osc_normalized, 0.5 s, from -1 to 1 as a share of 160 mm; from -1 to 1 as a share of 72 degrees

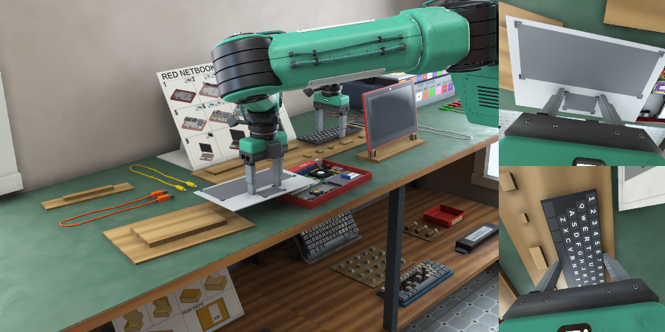R 744 -192 27, 1 -1 -100, 100 -1 1, 83. L 488 352 64, 0 1 -100, -5 -100 -1, 68. Base. Camera -464 1255 582, 70 -63 -34, -68 -74 -3

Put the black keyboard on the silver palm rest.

[0.000, 0.000, 0.000, 0.000, 0.000, 0.000, -0.35, -0.101, -0.751, -0.051, 0.002, 0.004, 0.048, -0.07, 0.000, 0.000, 0.000]
